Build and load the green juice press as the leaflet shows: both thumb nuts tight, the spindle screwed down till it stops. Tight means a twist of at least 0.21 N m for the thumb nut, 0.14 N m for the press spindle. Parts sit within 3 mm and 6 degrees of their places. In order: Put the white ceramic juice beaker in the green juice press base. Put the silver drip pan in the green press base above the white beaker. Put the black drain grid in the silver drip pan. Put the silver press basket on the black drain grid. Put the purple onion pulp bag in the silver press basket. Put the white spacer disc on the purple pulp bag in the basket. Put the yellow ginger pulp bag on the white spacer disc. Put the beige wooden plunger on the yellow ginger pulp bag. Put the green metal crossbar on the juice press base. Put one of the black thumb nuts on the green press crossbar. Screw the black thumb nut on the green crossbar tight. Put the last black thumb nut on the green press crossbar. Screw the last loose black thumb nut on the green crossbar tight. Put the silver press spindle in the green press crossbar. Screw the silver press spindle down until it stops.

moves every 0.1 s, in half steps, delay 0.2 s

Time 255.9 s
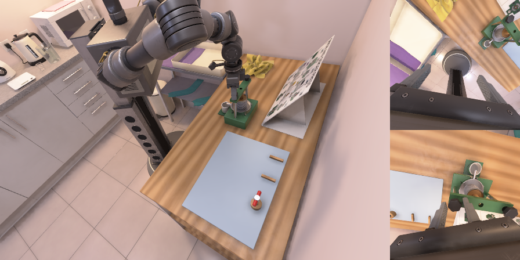C549 R518641408500600500496500600038e485543364 L489590489500600500493500400110e485523551

R500498500500378500500
R500498500500380500500
R500500500500380500500e498502498
R498500500500380500500
R498500500500378500500
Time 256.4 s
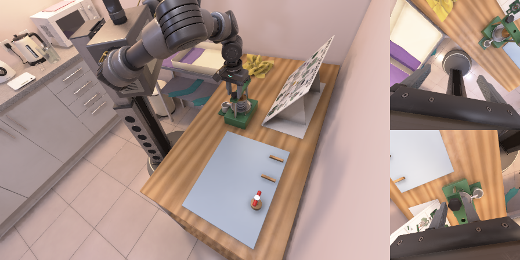C549 R518641408500600500412500548038e485542364 L489590489500600500493500400110e485523551

R500498500500378500500e500498500
R500500500500378502500
R500500500500380502500
R500500500500386500500
R500500500500424500500
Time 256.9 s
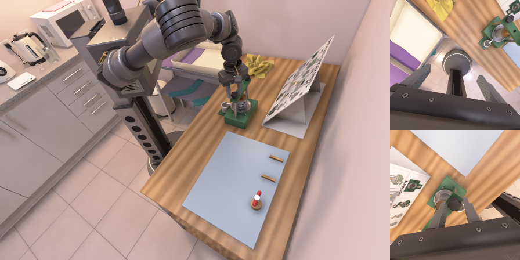C549 R518641408500600500414500450038e485542364 L489590489500600500493500400110e485523551

R500500500500466500500
R500500500
R500500500500500500482
hold
hold
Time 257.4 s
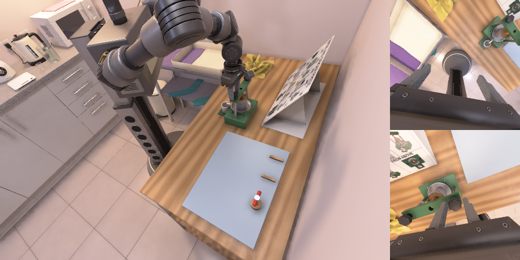C549 R518641408500600500435500424038e485541365 L489590489500600500493500400110e485523551

hold
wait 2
R500500500500508500500
R500500500500546500500
R500500500500588500500
R500500500500614500500
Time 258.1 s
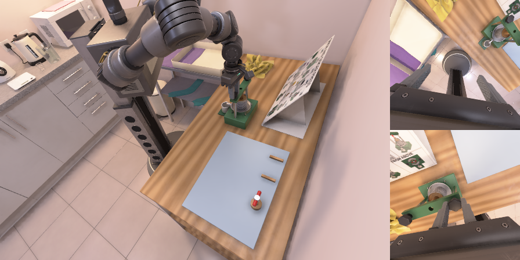C549 R518641408500600500432500426029e485542364 L489590489500600500493500400110e485523551

R500500500500622500500
R500500500500622500500
R500500500500622500500
R500500500500622500500e503512492
R498500500500622500500
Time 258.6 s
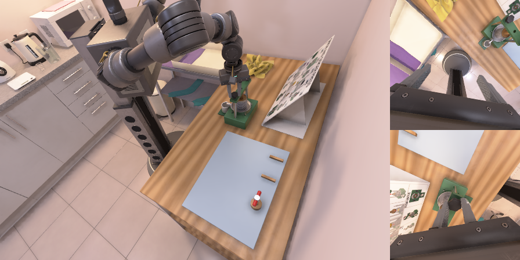C549 R518642408500600500401500513029e486547361 L489590489500600500493500400110e485523551

R498500500500622500500
R498500500500620500500
R498500500500620500500
R498500500500620500500e504512498
R498500502500622500500
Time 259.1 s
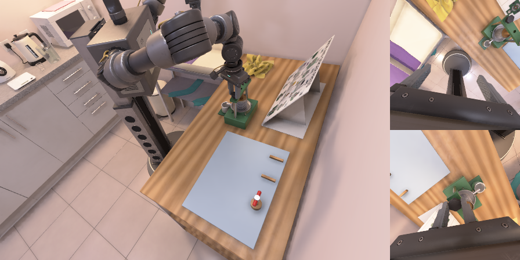C549 R518642408500600500460500592029e487551359 L489590489500600500493500400110e485523551

R498500502500620500500e502506500
R498500502500622500500e500494504
R498500502500622500500
R498500502500622500500
R498500502500620500500e500504498
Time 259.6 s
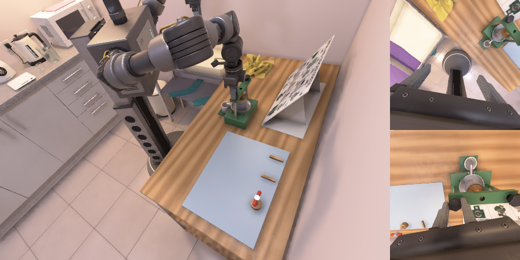C549 R518642408500600500558500581029e487551359 L489590489500600500493500400110e485523551

R498500502500622500500e497490506
R498500502500622500500
R498500502500622500500e502506498
R500500502500622500500e502506498
R500500502500622500500e500492504
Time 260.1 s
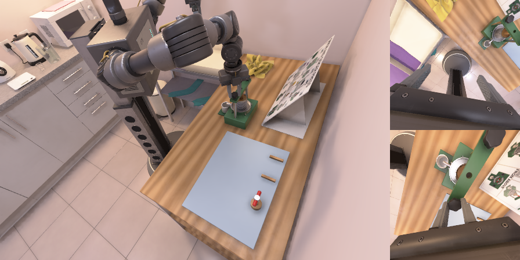C549 R518642408500600500600500492029e487552359 L489590489500600500493500400110e485523551

R500500502500622500500
R500500502500620500500e500504498
R500500502500614500500
R500500502500576500500
R500500502500534500500
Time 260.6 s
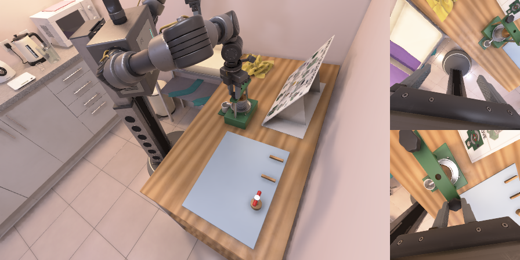C549 R518642408500600500545500411029e487552359 L489590489500600500493500400110e485523551

hold
hold
hold
R500500502500498500515
R500500502500498500509
hold
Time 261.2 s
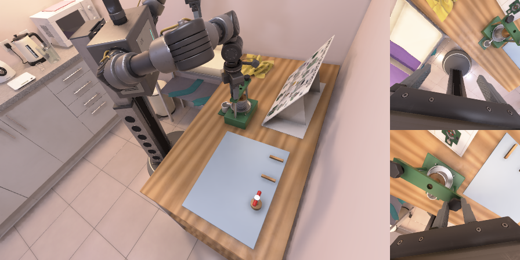C549 R518642408500600500522500403029e488553359 L489590489500600500493500400110e485523551

hold
R500500500500476500500
R500500498500432500500e496488500
R500500498500396500500
R498498500500382500500
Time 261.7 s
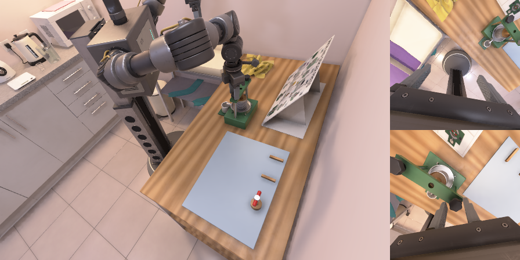C549 R518642408500600500541500409038e487553359 L489590489500600500493500400110e485523551

R498498502500378500500e495484506
R500498500500378500500
R500500500500378500500e495482508
R500500500500380500500
R500500500500380500500
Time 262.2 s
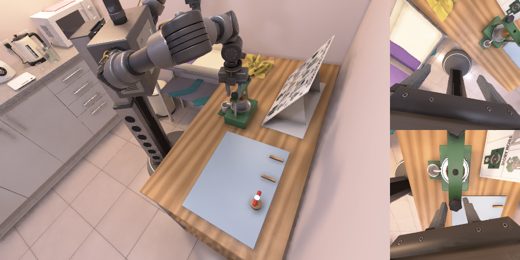C549 R518642408500600500599500487038e486549360 L489590489500600500493500400110e485523551

R500500498500378500500e495482510
R500500500500378500500
R500498500500378500500
R498500500500380500500
R500498500500380500500e495480510
